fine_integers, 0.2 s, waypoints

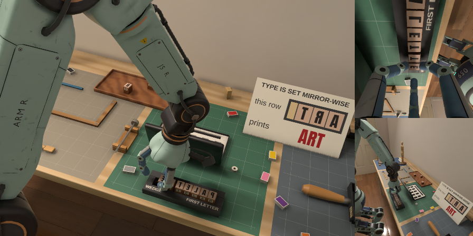R 308 -107 42, -3 17 -98, -94 32 8, 34, tips 0 -20 147, 17 11 147, -31 18 147. Base. Camera -178 -365 694, 69 32 -64, 48 -88 7
30825,-10696,4217,-17710,24892,2416,3434,0,-1957,14655,1677,1118,14686,-3087,1810,14700,0,0,0

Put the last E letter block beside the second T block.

30955,-11322,3892,-17685,24886,2415,1932,0,-1268,14393,935,176,14231,-3070,1806,14694,-3,1,0
